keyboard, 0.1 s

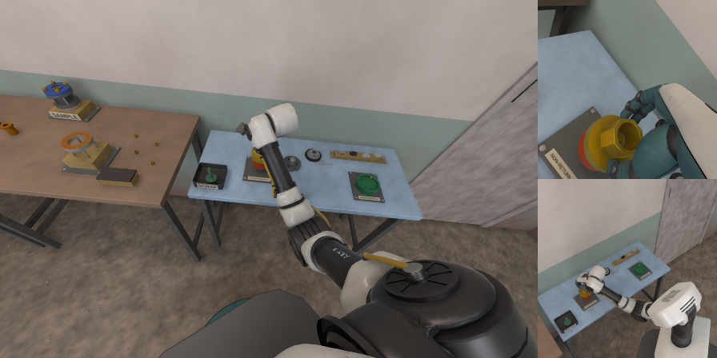R 15 528 539, 1 100 0, -30 0 95, 53, tips 15 13 125, 24 80 126, 6 81 126, -10 40 66, -22 39 59. Base. Head -30 45. Camera 656, 6 80 60, 100 -8 0

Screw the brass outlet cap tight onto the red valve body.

> f1 s1 q11
